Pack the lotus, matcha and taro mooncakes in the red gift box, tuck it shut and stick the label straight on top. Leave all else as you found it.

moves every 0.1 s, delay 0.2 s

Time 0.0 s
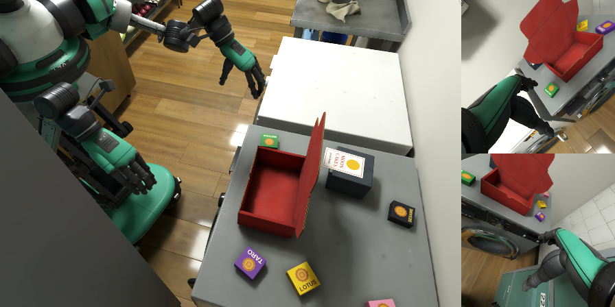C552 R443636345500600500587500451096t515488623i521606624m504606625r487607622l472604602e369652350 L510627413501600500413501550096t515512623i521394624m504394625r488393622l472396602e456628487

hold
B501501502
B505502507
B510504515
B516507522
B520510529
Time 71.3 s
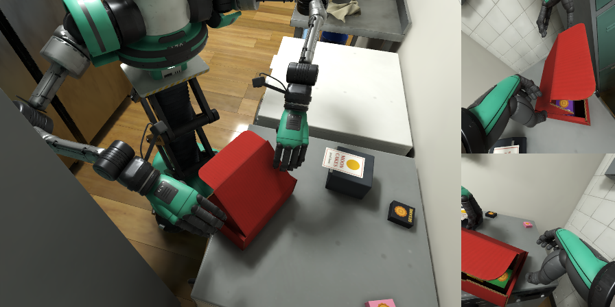C552 R490634321542590505571471435072t515503624i521591625m504591625r488591622l473592608e376618368 L535642359496600492518508598034t515478624i521429625m504428625r487428622l472426609e565584467

R524484543498503517500
R534493546499501515500l499503499
R538497545500501514500
R539500544500501514500
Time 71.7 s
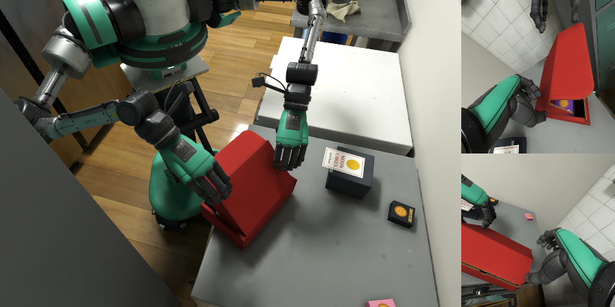C552 R496627337520598500573485433073t515503624i521591625m504591625r488591622l473590609e389614362 L535642359496600492518508598034t515478624i520429625m504428625r487428622l472426609e565584467

R535503541500501513500 Li501501501
R524513528500500509500
R512524514e513505502 L502500497501501500500t500497500m500503500r500503500l500503500
R503530504 L511499484501503499500t500499500i500501500m500501500r500504500l500504500
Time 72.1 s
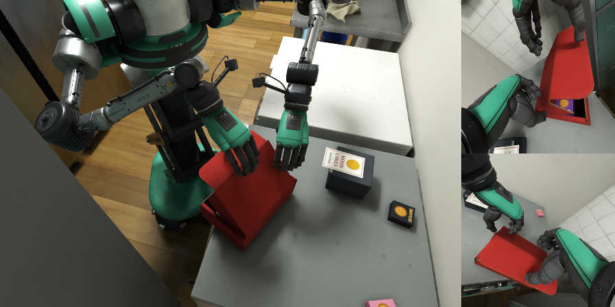C552 R510629353503600499574497432073t515503624i521591625m504591625r488591622l473591609e411613360 L536642359496600492518508598034t515478624i521428625m504428625r487428622l472426609e565584467

R499528500500500500500 L521498469502507498500t501488498i499507499m500503500
R499518499 L523506459503511498500t502476493i499513497m500506498
L519516457503513498500t500500501i500502500m500502500
L513523460503513497500t500500501i500501500m500502500
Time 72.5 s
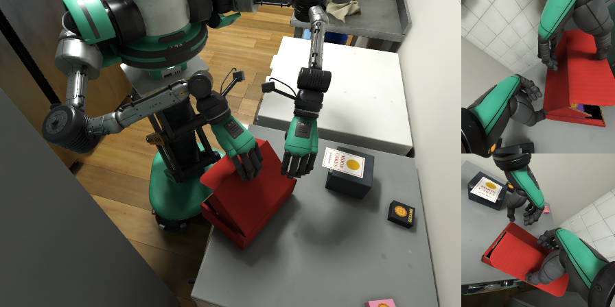C552 R510639354502600499573498432073t516503624i521591625m504591625r488591622l473591609e410617361 L542643349498600496528504596015t516465622i520436624m504433625r488432622l472430609e561588456

L508524465502511497500t499512503i501495501m500499501
L499526475501507498500i500497501
L492528485500503499500
R500500501t499501500 L490529491m500499500
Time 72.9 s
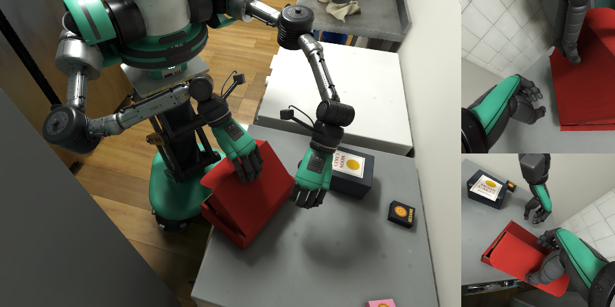C552 R510639354502600499574498432073t516502624i521591625m504591625r488591622l473591609e410617361 L545653335499600501542500591023t515471624i521434625m504433625r488432622l472430609e546598438

L489527493
L489518499e498504499
L489508504
L493502506
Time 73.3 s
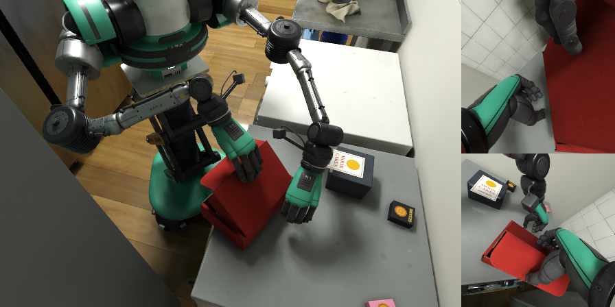C552 R510639354502600499574498432073t515503624i521591625m504591625r488591622l473591609e410617361 L541663332500600500543500590026t515473624i521433626m504433625r488432622l472430609e542603434

hold
hold
hold
Lt500501500
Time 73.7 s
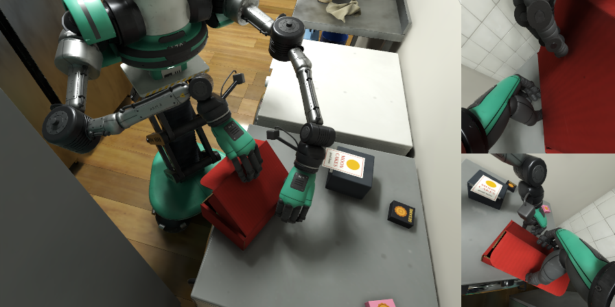C552 R510639354502600499574498432073t515503624i521591625m504591625r488591622l473591609e410617361 L539664333500600500543500590026t515473624i521433626m504433625r488432622l472430609e544602436

L500499500
L500498500
R500499501
hold
Rt501500500 L500499500
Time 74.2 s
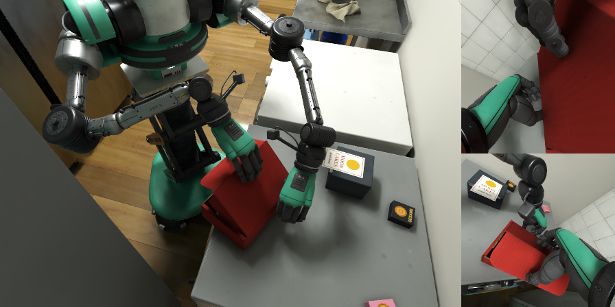C552 R510639354502600499574498432073t514503624i521591625m504591625r488591622l473591609e410617361 L539664333500600500543500590026t515474624i521433626m504433625r488432622l472430609e544602436

hold
hold
R499503500497499497500t500506500i500494500m500494500r500494500l500494501
R499506500494499494500t500511500i500489500m500489500r500489500l500489501
R498508500493499492500t500512500i500488500m500488500r500488500
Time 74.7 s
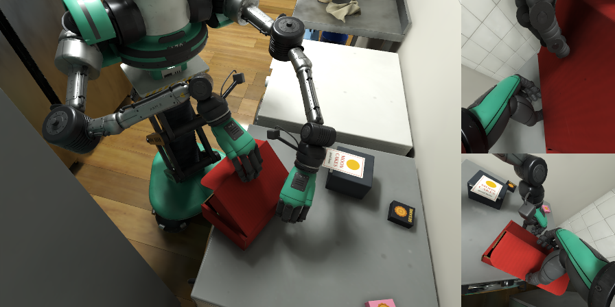C552 R510639354502600499574498432072t515503624i521590625m504590625r488591622l473591609e409617361 L539663333500600500543500590026t515474624i521433626m504433625r488432622l472430609e544602436

R498508500493498492500t500507500i500499500m500501500r500498500l499501499
R499507499493498492500m500504500l499505499
R500507499492499492500t501509500i500497500m500499500r500497500l500498499
R501506499492500492500t500508500i500495500 Lt501500501
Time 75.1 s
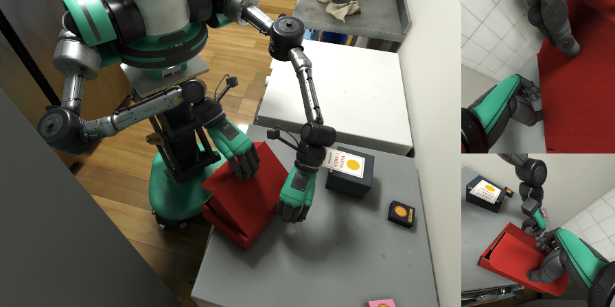C552 R510642354513599489574483435057t515510624i521582625m504584625r488581622l473583610e403620362 L539663333500600500543500590026t514474624i521433626m504433625r488432622l472430609e544602436

R501506498493500491500
R502506498493500491500t500507500i500496500m500497500r500497500l499498500
R502507498492500491500i500497500r500499500 Lt502499500
R502507498492500491500r500499500
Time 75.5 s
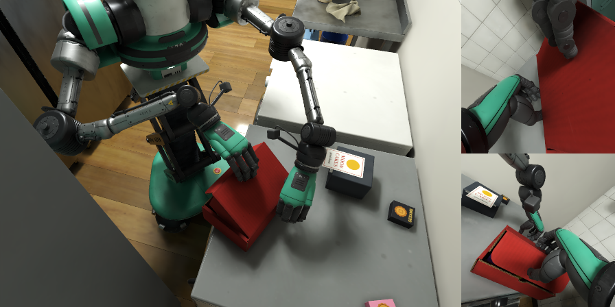C552 R511644353524595480571468438051t515514624i521580625m504581625r488578622l473579609e398624364 L539663333500600500543500590027t514474625i521433626m504433625r488432622l472430609e544602436

R502507498492500491500t501505499r500499500 Lt503499500
R501504498495500494500
Rr500499500
R501501499499500499500
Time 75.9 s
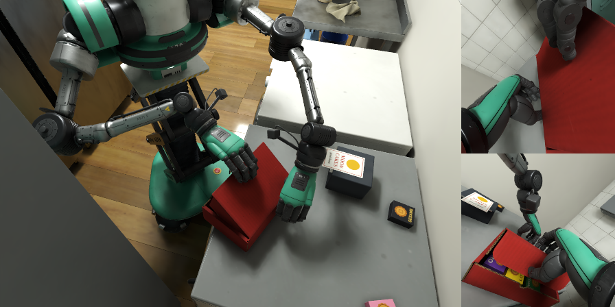C552 R512645352534589471567455441047t515517624i521578625m504579625r488576622l472578609e395627366 L539663333500600500543500590026t514474625i521433626m504433625r488432622l472430609e544602436

Rr500499500 Lt504499499
hold
hold
R501501498
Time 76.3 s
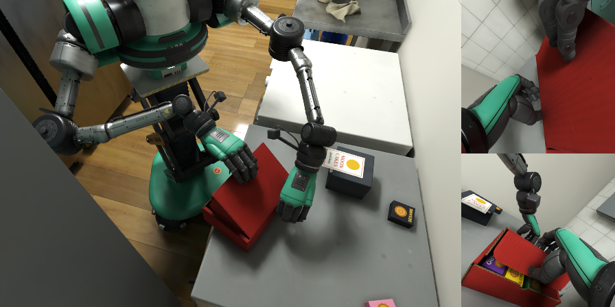C552 R512645352536588469566452442046t514518624i521578625m504579625r488576622l472578609e394627366 L539663333500600500543500590026t514473624i521433626m504433625r488432622l472430609e544602436

R502502497499498499500 Lt503500500
R502501496e498496498
R502501497499498499500 Lt504500501
Lt504500501
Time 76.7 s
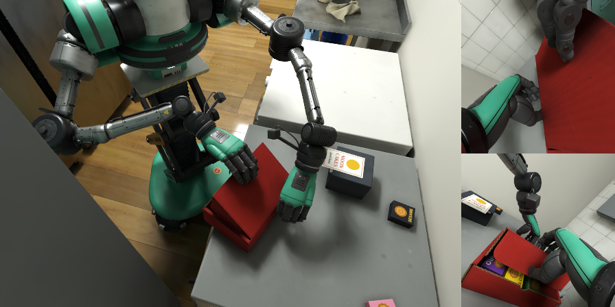C552 R512646351538587469567451444046t514518624i521577625m504579625r488576622l472578609e393627366 L539663333500600500543500590026t515473624i521433626m504433625r488432622l472430609e544602436

R501502499499499499500
R498508501496500495500
R495513503493500491500
R494516506493500490500t501501501
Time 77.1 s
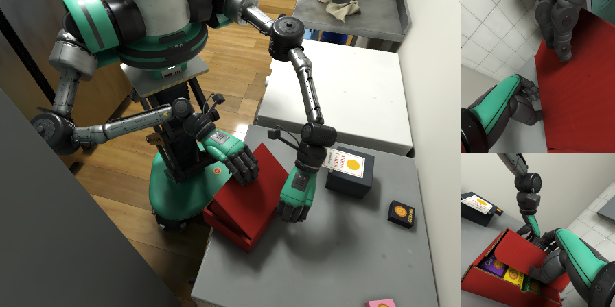C552 R512646351540585467566448446046t514518624i521577625m504579625r488575622l472578609e392627366 L539663333500600500543500590026t515474625i521433626m504433625r488432622l472430609e544602436

R494515506495500494500t501498501i500502500m500501500r500503500l500503500
R494513506500500500500t501494501i500505500m500503500r500507500l500507500
R494509505505500506500t501494500r500507500 Lt502499500
R495506504509500511500i501503500
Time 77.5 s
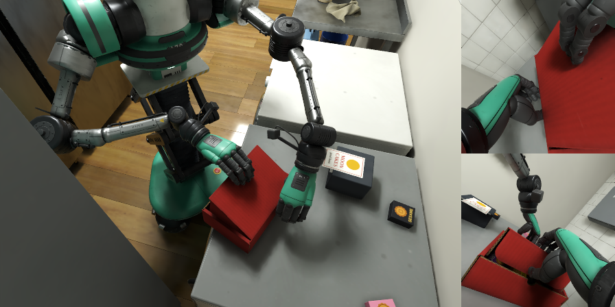C552 R510651353547579462561439450049t514516624i521579626m504580625r487578622l472580609e387631370 L539663333500600500543500590026t516474625i521433626m504433625r488432622l472430609e544602436

R495506504511500514500t501496500r500501500
R495511504510500512500 Lt501500500
R496514504508500509500t500499500i500499500
R497514503t500501500i500498500m500497500 Lt500500499
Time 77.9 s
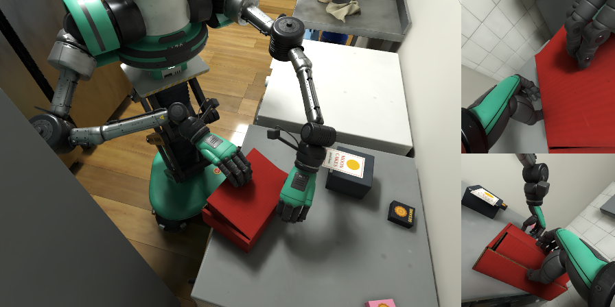C552 R508654355535589472569455443058t515511624i521584625m504584626r487583622l472585609e388629368 L539663333500600500543500590026t517474625i521433626m504433625r488432622l472430609e544602436

R497517503503500503500t500501500m500495500
R497520502i500496500m500493500e498502501
R498523501i500494500m501490501e499502501 Lt500501500
R499523501i500492500m501487501r500497500
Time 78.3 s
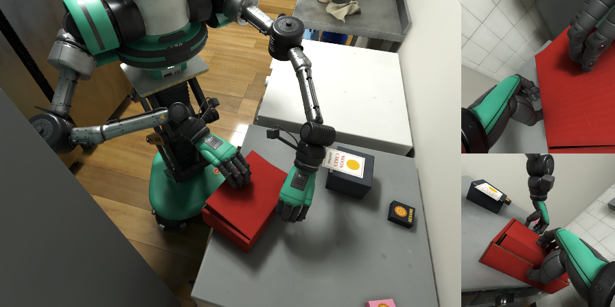C552 R506656356532591474571459442063t515511624i521588625m503590624r487585622l472585609e389628368 L539663334500600500543500590025t516473624i521433626m504433625r488432622l472430609e544602436

R501501498500500500500t500497500i500494500m501489501r501500500l500501500 L501501498
Ri500493500m501488501l500503500 L501502498t501502501
Rt500497500m501488500r500501500
Lt500500501
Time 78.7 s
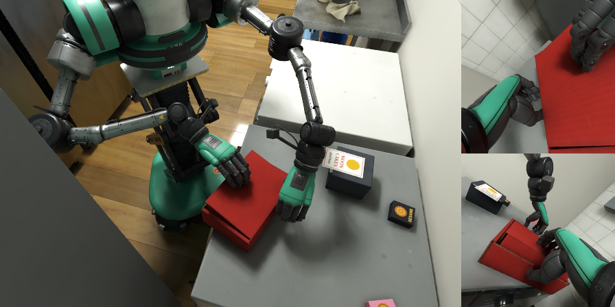C552 R506656356534590472570456443061t515510625i521585625m504586626r488585622l472586609e388629368 L539663333500600500543500590026t515473624i521433626m504433625r488432622l472430609e544602436

Ri499499500m500494500 Lt499499500
R500504500
R500503500
R500502500i500500501m500494500
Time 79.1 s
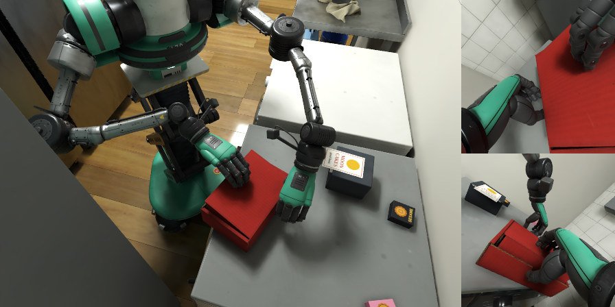C552 R507655356533590472570457443061t515508625i521583625m504585626r488586622l472588609e389628368 L539663333500600500543500590026t515474625i521433626m504433625r488432622l472430609e544602436

hold
R500501500i500499500m500497500r500496500l500496500 L501491501
R501501501500500500500t500507500i500496499m500497499r500492500l500492500 L504473504
L503461510500498500500
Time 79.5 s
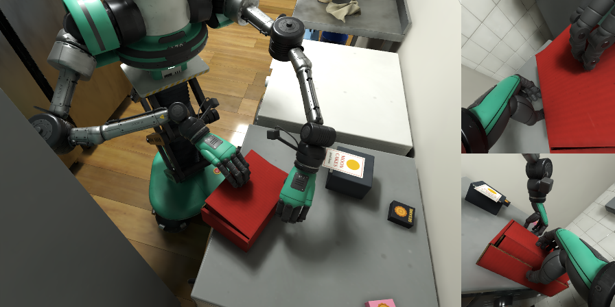C552 R507655356533590473570457443061t515508625i521583626m504584626r488585622l472587609e389628368 L539662333500600500543500590026t515473624i521433626m504433625r488432622l472430609e544602437

Rt500506500l500497500 L494465522502495502500
R496492497t500498500i501500500m500498500r500504500l500504500 L484476534503492503500e529474533
R489476488t500497500 L479485540503490504500e527474536
R482468475502499501500 L477489542503489504500e522475534
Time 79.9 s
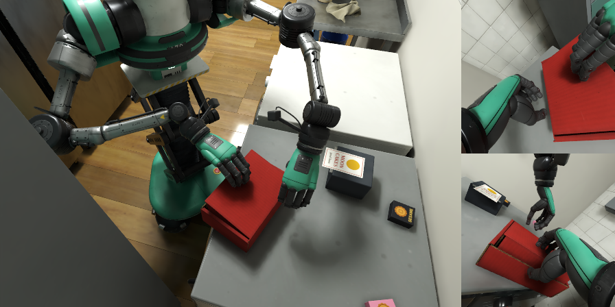C552 R507655355533591473570457443053t515514625i521582625m504583625r488580622l472582609e388628368 L537649342499600502537499593026t515473624i521433626m504433625r488432622l472430609e554593446

R477476463506498502500i500501500r500501500 L476491542503489504500
R474488455509497503500 L478496537503490504500
R474494452510497502500 L484504527503493503500
R475496451510497503500 L490509516502496502500
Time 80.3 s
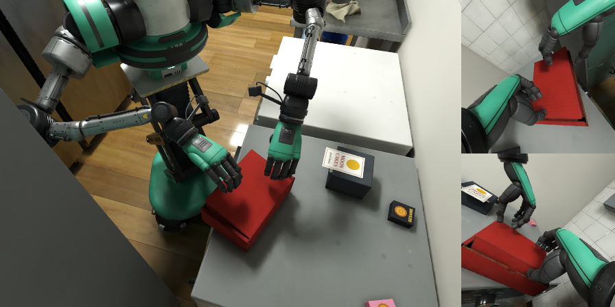C552 R499646345531592478572462442056t515512625i522582625m504582625r488583622l472584609e382620366 L529646357494600503523498597026t515473624i521433626m504433625r488432622l472430609e561585457

R475499451510497503500
R481504457510497503500 L499502502
R491514469509498503500 L500500500501500500500
R501522482508499504500
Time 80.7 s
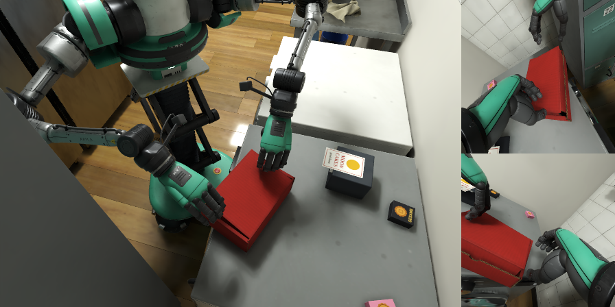C552 R488645323527596495577475441056t515511625i521582625m504582625r488583622l472584609e375611366 L525648363491600505518497598026t515473624i521433626m504433625r488432622l472430609e563583462

R507526491507499504500e517505495
R510527494506500503500
R511527495505500503500
R510528496505500503500
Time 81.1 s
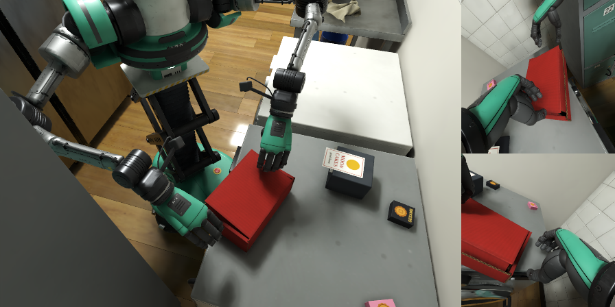C552 R490655318523597506579485440056t515511625i521583625m504582625r488583622l472584609e381613364 L526648363491599506518496598026t515473624i521433626m504433625r488432622l472430609e563583462

R510526495505500504500
R508521496504500503500 L500500500
R505511498
hold
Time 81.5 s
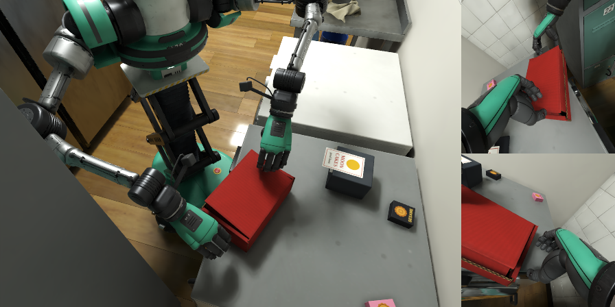C552 R493665316518598512579493439056t515511625i521583625m504582625r488583622l472584609e388617363 L525648363491599506518496598026t515473624i521433626m504433625r488432622l472430609e563583462

hold
hold
hold
hold
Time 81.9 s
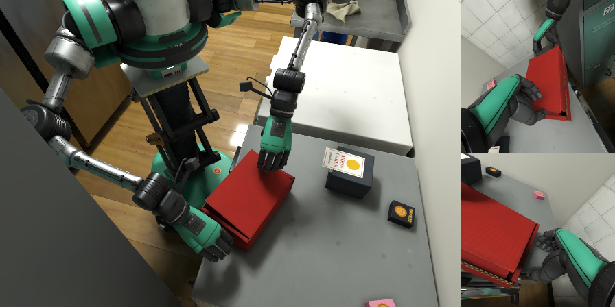C552 R494667316518598513579493439056t515511625i521583625m504582625r488583622l472584609e390618363 L525648363491599506518496598026t515473624i521433626m504433625r488432622l472430609e563583462

R499500499 L500501500
hold
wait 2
R506499508 L506500506
R513499516 L512500511
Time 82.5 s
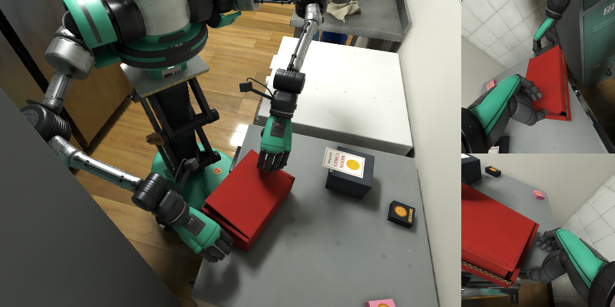C552 R494667316518598513579493439056t515511625i521583625m504582625r488583622l472584609e390618363 L526648363491599506518496598026t515473624i521433626m504433625r488432622l472430609e563583462

R519500520 L515499515
R520500519 L516499515e506498517
R521500519e512501498 L516500515
R519499517i500499501 L515500513
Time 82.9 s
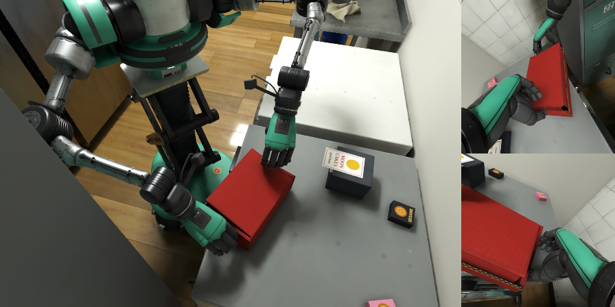C552 R499667321518598513579493439056t515511625i521583625m504582625r488583622l472584609e393619363 L530648367491599506518496598026t515473624i521433626m504433625r488432622l472430609e566584468

R513498511 L509499509
hold
hold
hold
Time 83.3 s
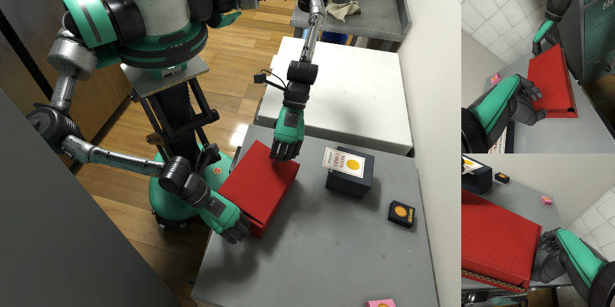C552 R505667327518598513579493439056t514511625i521582626m504582625r488583622l472584609e396619362 L535648371491599505518496598026t515473624i521433626m504433625r488432622l472430609e567584472

Ri500500499
hold
R500500500 L499501501500499500500
L495503501500497500500
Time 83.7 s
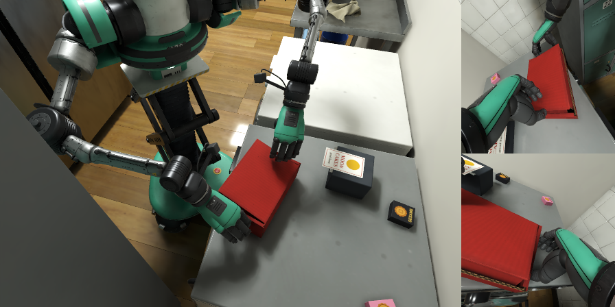C552 R505667327518598513579493439056t515511625i521582625m504582625r488583622l472584609e396619362 L535648371491599506518496598026t515473624i521433626m504433625r488432622l472430609e567584472

L492505502500496500500
L491506502500496500500
L492506502500496500500
L492507502500496500500
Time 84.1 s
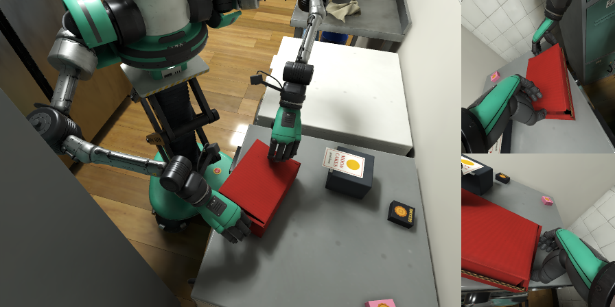C552 R505667327518598513579493439056t515511625i521582625m504582625r488583622l472584609e396619362 L533650372491599505513496599026t515473624i520433625m504433625r488432622l472430609e567583472

L493505502i501499500
hold
hold
Lt501500500
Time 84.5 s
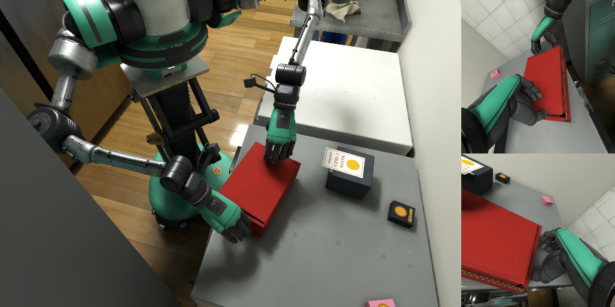C552 R505667327518598513579493439056t515511625i521582625m504582625r488583622l472584609e396619362 L530652372491599504509496599026t514474624i521433625m504433625r488432622l472430609e567583472

hold
L498502500i500499500
L495505499
L493507499
L492507499
L492508500t501497500
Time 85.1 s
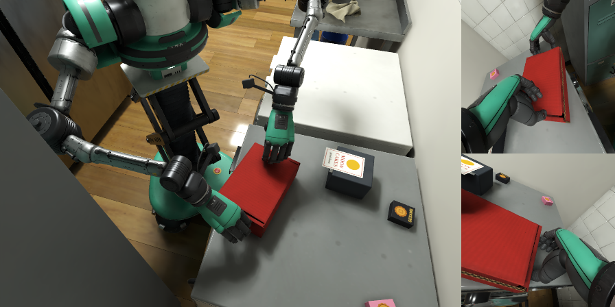C552 R505667327518598513579493439056t514511624i521582625m504582625r488583622l472584609e396619362 L529653372491599504510496599028t514476625i521433625m504433625r488432622l472430609e566583471

Rt502500499 L492508500m500499501
L494507501t500499500
Rt502500500 Lm500498502
Lm500497502
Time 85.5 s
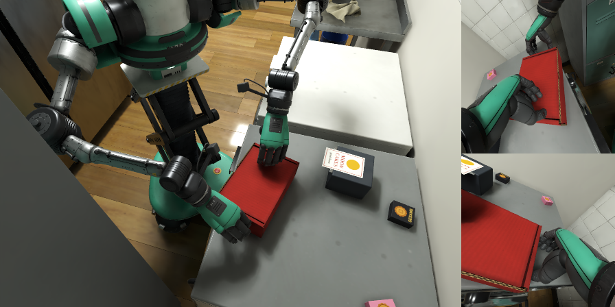C552 R505667327518598513579493439055t514511624i521582625m504582625r488583622l472584609e396619362 L526656372491600504510497599025t515473625i521432625m504435624r487432621l472430609e566584469

Rt503500500 L499503501t500501500m500496502
Rt503500500
R499489497 L502492500501498500500t500494500i500505500m500502502r500505500l500505500
R496470493 L506471499501495500500t500494500m500503501
R503461498499500498500t501506500i500495500m500495500r500494500l500494500 L515454495499491500500t500494500i500505500m500505500r500505500l500506500e500481509
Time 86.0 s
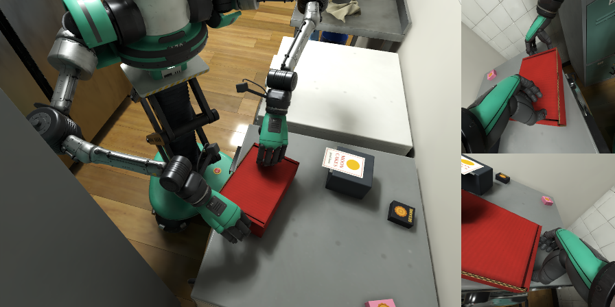C552 R505666327518598513579493439056t515511624i521582625m504582625r488583622l472584609e396619362 L526655372491600504509496600024t515472625i521433625m504434625r487433622l472431610e566584469

R517467513496499496500t499506500r500490500 L525450493499487499500t500495500i500505500m500506500r500505500l500506500e498478509
R531479527494498494500i500495500m500495500r500495500l500495500 L534455494499484499500t500495500i500505500m500505500r500505500l500506500e498482508
R539487532492498493500t499504500i500495500m500495500r500496500l500495500 L539458497499483499500t500495500i500505500m500506500r500505500l501506500e499484512
R541492533492498492500m500496500 L543463504499482499500t500495500i500505500m500506500r500505500l501506500
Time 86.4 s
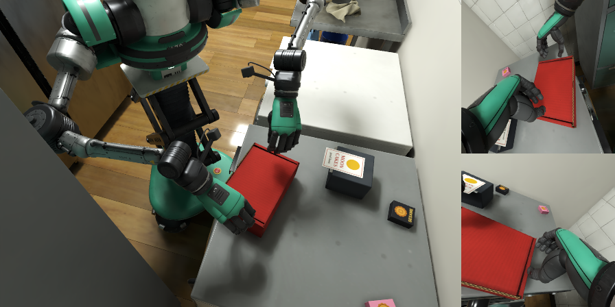C552 R509653329522597510579488441046t516516624i521578625m504577625r488576622l472579609e397616361 L533638370492600502495498600011t515466625i521439625m504440626r487440622l472438610e566578472

R541493534491498491500t500503500i500497500m500497500 L545469513499481499500t500495500i500505500m500506500r500505500l500506500
R540494535491498491500t500503500m500499500r500499500 L546478523499481499500t500495500i500506500m500505500r500505500
R540495535491497490500t501512498i500494499m500497499e525513506 L545486530499482499500t500495498i500503499m500502499r500504500
R540497535490497490500t500501500i500500501m500499500e526514509 L544493535499482499500t501482493i499509496m501505497
